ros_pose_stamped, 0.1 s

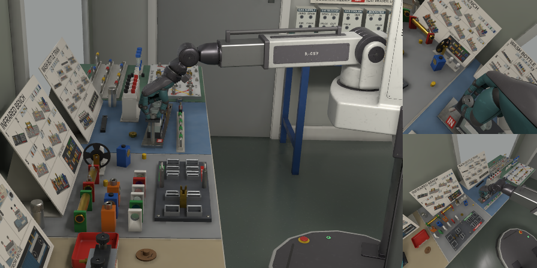R 699 294 115, 0 0 -100, 92 38 0, 19, tips 16 33 121, 24 67 122, 6 67 123, -8 28 68, -17 30 59. Base. Camera 62 2127 849, 23 -90 -38, -96 -26 3
pose: {position: {x: 0.6993, y: 0.2940, z: 0.1148}, orientation: {x: 0.555, y: 0.832, z: -0.002, w: 0.001}}
gripper: {position: 0.0186}
thumb: {thumb_x: 0.0165, thumb_y: 0.0334, thumb_z: 0.1210}
index: {index_x: 0.0240, index_y: 0.0668, index_z: 0.1224}
middle: {middle_x: 0.0061, middle_y: 0.0672, middle_z: 0.1225}
ring: {ring_x: -0.0082, ring_y: 0.0283, ring_z: 0.0682}
little: {little_x: -0.0165, little_y: 0.0303, little_z: 0.0587}
base: {forward: 0.0000, left: 0.0000, turn_left: 0.000}

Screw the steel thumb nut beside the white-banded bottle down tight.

pose: {position: {x: 0.7003, y: 0.2934, z: 0.1146}, orientation: {x: 0.701, y: 0.713, z: -0.001, w: 0.005}}
gripper: {position: 0.0036}
thumb: {thumb_x: 0.0164, thumb_y: 0.0463, thumb_z: 0.1161}
index: {index_x: 0.0229, index_y: 0.0610, index_z: 0.1212}
middle: {middle_x: 0.0057, middle_y: 0.0589, middle_z: 0.1197}
ring: {ring_x: -0.0083, ring_y: 0.0278, ring_z: 0.0660}
little: {little_x: -0.0162, little_y: 0.0310, little_z: 0.0576}
base: {forward: 0.0000, left: -0.0001, turn_left: 0.000}
